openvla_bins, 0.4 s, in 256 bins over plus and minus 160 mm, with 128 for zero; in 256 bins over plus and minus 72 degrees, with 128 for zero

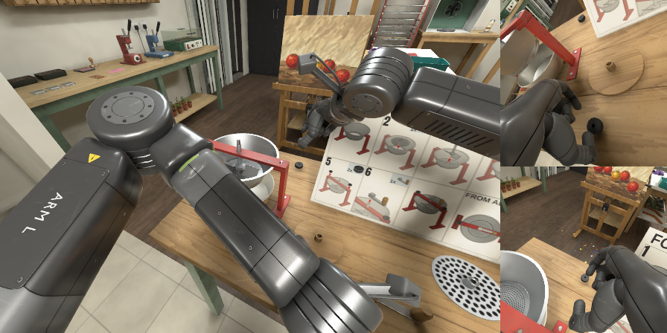R 127 -70 485, -38 61 70, 33 -62 71, 25, tips 16 19 107, 17 74 108, 7 43 74, -10 40 66, -22 39 60. L 87 217 389, 3 76 65, 5 64 -76, 23, tips 17 -21 107, 16 -74 108, 6 -44 74, -10 -40 66, -21 -39 60. Base. Camera 1279, -2 -76 -65

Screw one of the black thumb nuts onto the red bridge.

128 128 128 128 128 128 66 128 128 128 128 128 128 128 128 128 128 128 128 128 128 128 127 138 135 128 128 128 60 128 128 128 128 128 128 128 128 128 128 128 128 128 128 128 128 128 128
